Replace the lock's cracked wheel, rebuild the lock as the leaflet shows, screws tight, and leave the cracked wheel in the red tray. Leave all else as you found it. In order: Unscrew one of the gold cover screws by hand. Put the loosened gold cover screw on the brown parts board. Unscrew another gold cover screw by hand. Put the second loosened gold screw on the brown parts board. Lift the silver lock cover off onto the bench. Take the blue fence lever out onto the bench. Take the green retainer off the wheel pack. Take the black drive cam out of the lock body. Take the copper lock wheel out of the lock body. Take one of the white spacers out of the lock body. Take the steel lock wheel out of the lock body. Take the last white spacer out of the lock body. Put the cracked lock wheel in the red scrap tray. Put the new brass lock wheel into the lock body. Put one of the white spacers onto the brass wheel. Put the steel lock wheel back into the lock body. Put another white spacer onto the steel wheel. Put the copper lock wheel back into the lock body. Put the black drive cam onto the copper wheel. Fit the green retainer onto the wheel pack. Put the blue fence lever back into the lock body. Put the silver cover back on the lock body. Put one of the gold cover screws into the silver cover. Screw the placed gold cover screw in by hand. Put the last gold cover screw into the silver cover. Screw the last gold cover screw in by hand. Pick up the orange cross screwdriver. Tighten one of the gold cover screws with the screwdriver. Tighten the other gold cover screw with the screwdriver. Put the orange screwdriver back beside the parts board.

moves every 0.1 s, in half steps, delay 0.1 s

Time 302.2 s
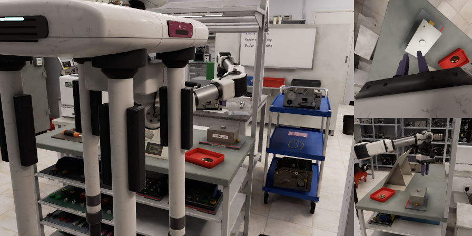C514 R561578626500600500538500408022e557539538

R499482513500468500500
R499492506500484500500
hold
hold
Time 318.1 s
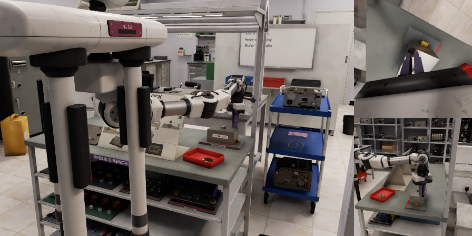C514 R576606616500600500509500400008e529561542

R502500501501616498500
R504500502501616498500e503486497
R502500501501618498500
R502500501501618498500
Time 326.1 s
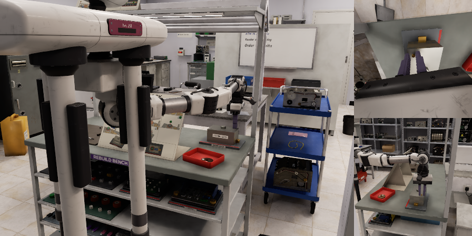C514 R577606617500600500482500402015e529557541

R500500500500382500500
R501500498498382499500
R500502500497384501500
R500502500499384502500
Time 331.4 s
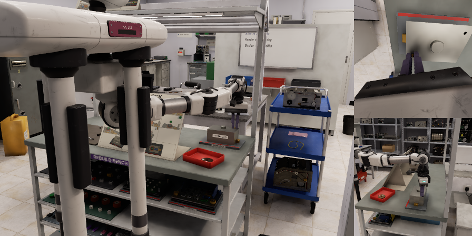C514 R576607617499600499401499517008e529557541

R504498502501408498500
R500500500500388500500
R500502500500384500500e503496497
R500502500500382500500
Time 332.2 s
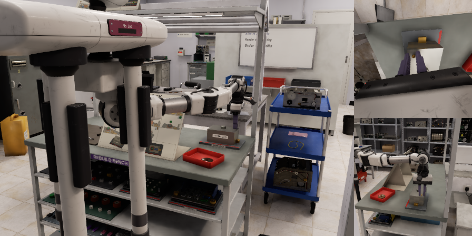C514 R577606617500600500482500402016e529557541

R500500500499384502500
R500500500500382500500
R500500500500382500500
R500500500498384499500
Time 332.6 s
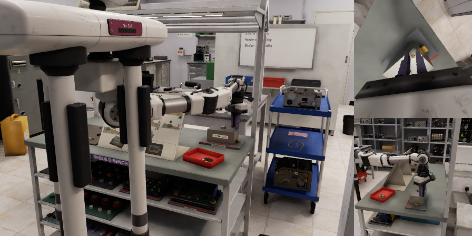C514 R577606617500600500565500424016e529557541

R500500500498384499500
R500500500499384502500
R500500500499384502500
R499502502500384500500
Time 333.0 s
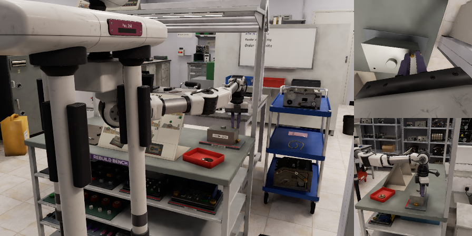C514 R577606617500600500600500502016e529557541

R500500500500382500500
R501500498498382499500
R500500500498384499500
R500500500499384502500
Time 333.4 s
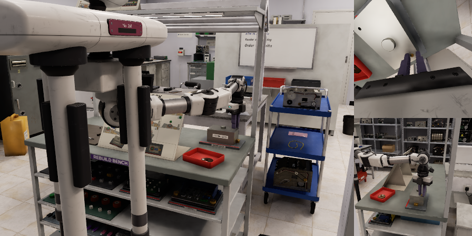C514 R577606617500600500562500579016e529558541

R500500500499384502500
R500500500500384500500
R500500500500382500500
R500500500500382500500
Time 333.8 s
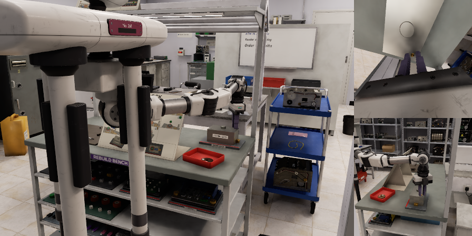C514 R577606617500600500478500598016e529558541

R500500500500392500484
R500500500500434500500
R500498500500478500500
Re503466499
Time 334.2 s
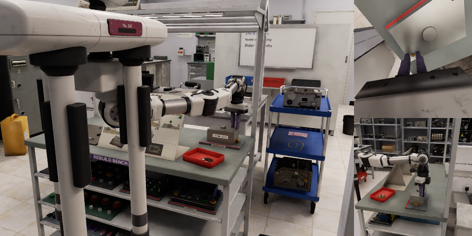C514 R577606617500600500425500566009e529559541

Re502466496
R501500498500500500500
hold
hold
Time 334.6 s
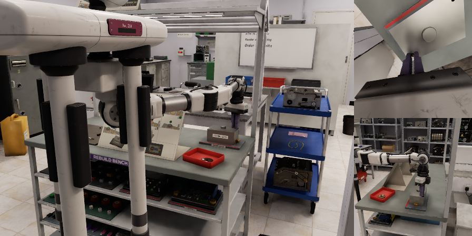C514 R577606617500600500425500566007e529554540

hold
R501500498500550500500
R501500498500598500500
R500500500500616500500e498498504
R500500500500616500500
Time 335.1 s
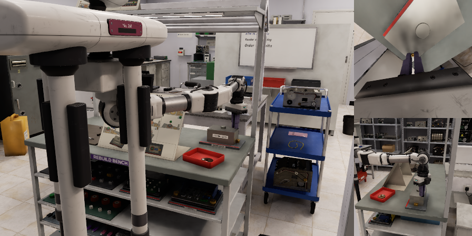C514 R577606617500600500453500588007e529555540

R500500500501616498500
R500500500501616498500
R499500502500618500500e497496503
R501500503500618500500
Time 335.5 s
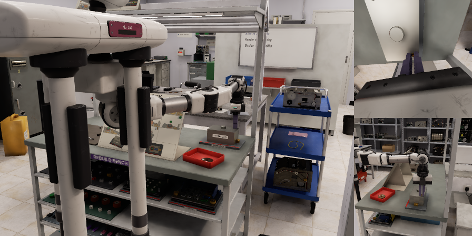C514 R577606616500600500538500592007e530556540

R501500503501616498500
R500500504501616498500
R502500505503616499500e498498499
R502500505503616497500
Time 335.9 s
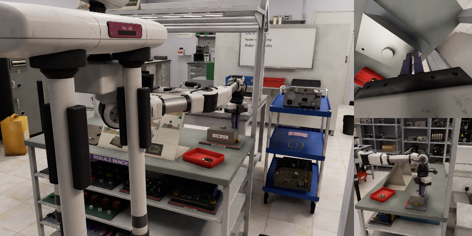C514 R577606616500600499596501529007e529556541

R504500506502618496500
R504500506502618496500
R505500504503616497500e502498496
R505498504503616497500
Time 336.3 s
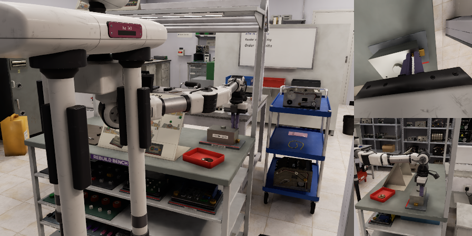C514 R576606616499600498583500444007e529556541

R505498504502618496500
R505498504502618496500
R505498502502616496500e503500499
R505498502502616496500
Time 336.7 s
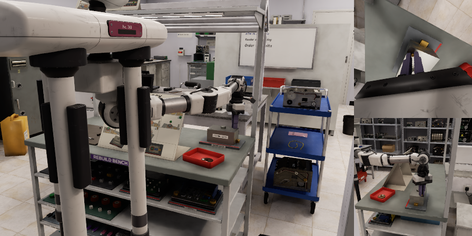C514 R576606616499600499509499400007e529557541

R506498501502618496500e503500497
R506498501502618496500
R506498501502616496500e503500497
R506498501502616496500
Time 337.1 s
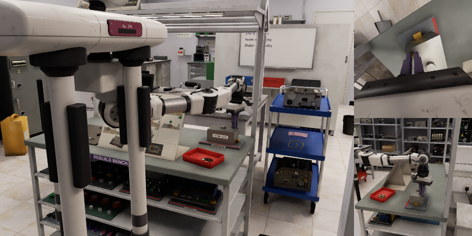C514 R576606617499600499429499430007e529557541

R504498500502618496500
R504498500501610498510e502498496
R504498500501568498508
R503498499499514497500
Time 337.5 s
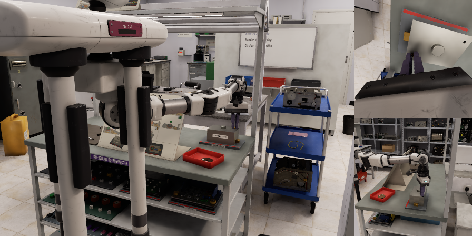C514 R576606617499600500400499509007e529558541

R503498499500456500500
R500500500500410500500
R500502500500390500500
R500502500500388500500
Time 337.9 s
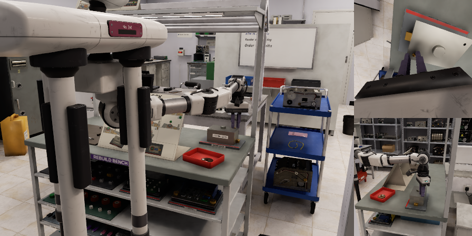C514 R577606617500600500401500484015e529557541

R500500500497388501500e499492502
R500500500497388501500
R500500500500386500500
R500500500500386500500
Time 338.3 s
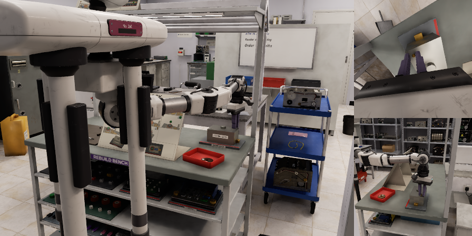C514 R577606617500600499447500415015e529557541

R500500500499388502500
R499500502499388502500
R500500500500388500500
R500500500498386499500
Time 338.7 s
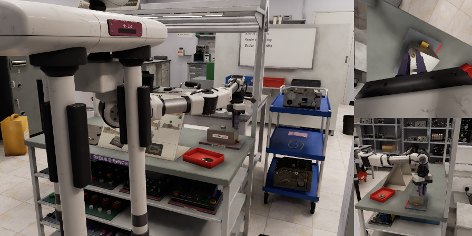C514 R577606617500600500529500404015e529557541

R500500500497386501500
R500500500499388502500
R500500500500388500500
R500500500500388500500
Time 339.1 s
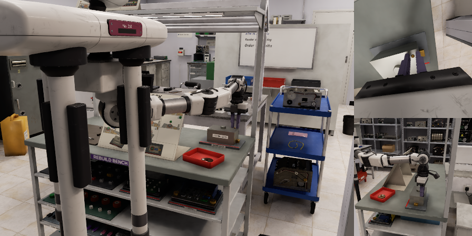C514 R577606617500600500592500460015e529558541

R500500500498388499500
R500500500498394499484
R500500500499434502500
Re502474496
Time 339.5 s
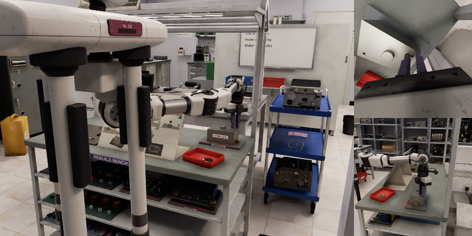C514 R577606617501600500591500541015e529558541

R500500500500498500500
hold
hold
hold
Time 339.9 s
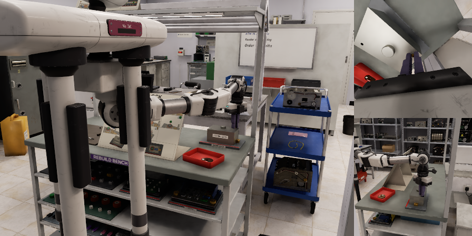C514 R576606616499600500587501550007e529558541

hold
R504500502501548498500
R503500499501596498500
R503500499501614498500
R504500500501614498500e500498496
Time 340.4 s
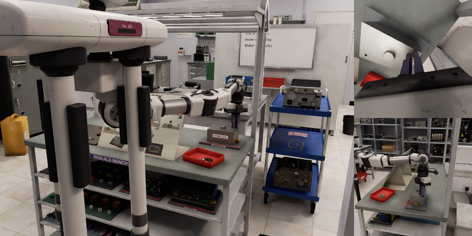C514 R576606616499600499598501517007e529559542

R504500500501614498500
R504500500501616498500
R503500499501616498500
R503500499502614496500
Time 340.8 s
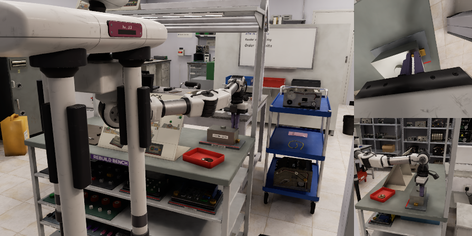C514 R576606616499600500578500437007e529560542

R504500500501614498500e500500500
R504498500501614498500
R504498500501614498500
R503498499501614498500
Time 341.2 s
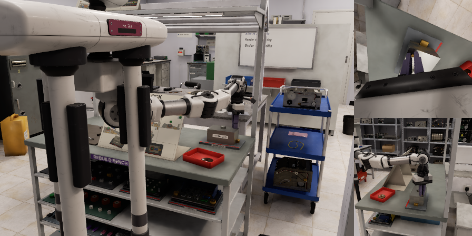C514 R576606616500600500503500400007e529561542

R503498499501616498500e500504500
R503498499501616498500
R504498500501614498500
R504498500501614498500e498504499
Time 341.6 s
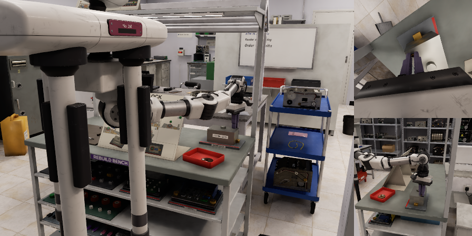C514 R576606616499600500426499432007e528562542

R503498499501614498500
R503498499501606498511
R504498500501566498500
R504498502499526497500
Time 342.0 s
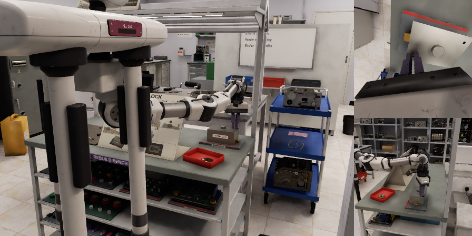C514 R576607616499600500400499509008e528564543

hold
hold
hold
hold
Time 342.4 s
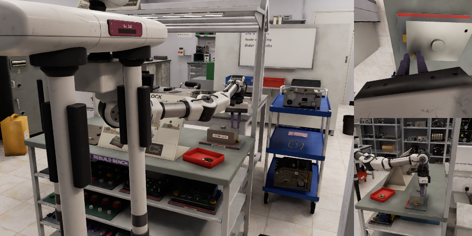C514 R577606616500600499402500520018e528564543

hold
R500496500
R500490500
R500480500
R498470499500498500503
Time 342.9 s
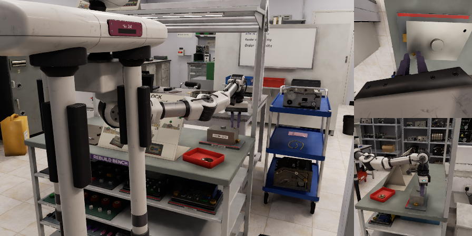C514 R577605616500600499402500520018e528563543

R496460500500488500500
R492454503500474500500e500472500
R485450509500450500500e500466504
R479446512500426500500e497466503
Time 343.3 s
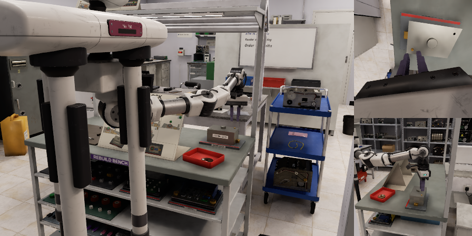C514 R576596617500600500400500505021e528559544

R472446514499408502500
R469446515499398502500
R468448516499394502500
R468454516500396500500
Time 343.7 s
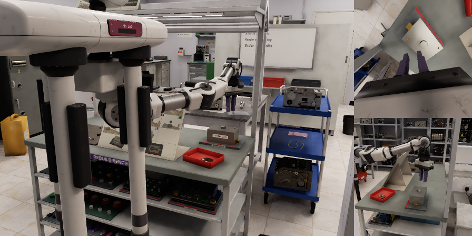C514 R570584620500600500421500439021e527552545

R472460514500404500500e495470506
R475468511497416501500
R483476508500440500500
R489488506500462500500
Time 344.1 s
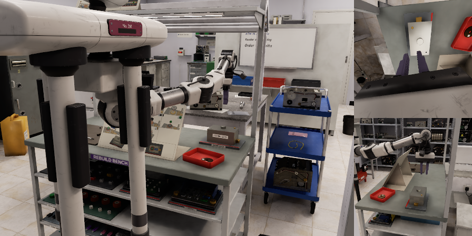C514 R564576623500600500477500403021e525546547

R497494503500482500500
hold
hold
hold
B499502500
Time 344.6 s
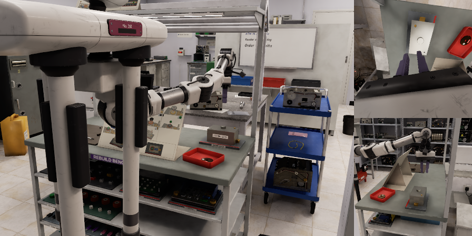C514 R563574624500600500489500401021e525545548

B497509500
B494519500
R496498500 B491527500
B489532500
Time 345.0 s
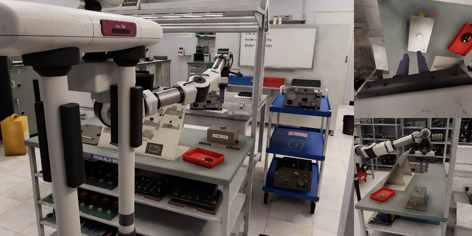C514 R558575624500600500489500401021e521546548

B489532500
B491528500
B493521500
B496511500
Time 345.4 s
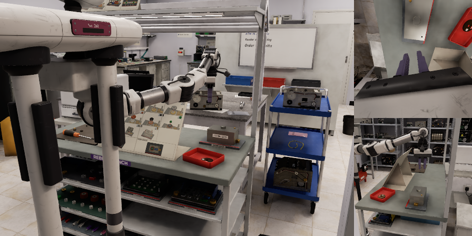C514 R543574625500600500489500401021e507546549

hold
hold
hold
hold
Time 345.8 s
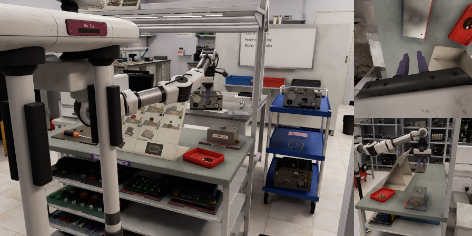C514 R542575625500600500489500401021e504546549

hold
hold
hold
R490500508500492500500
R475498522500480500500
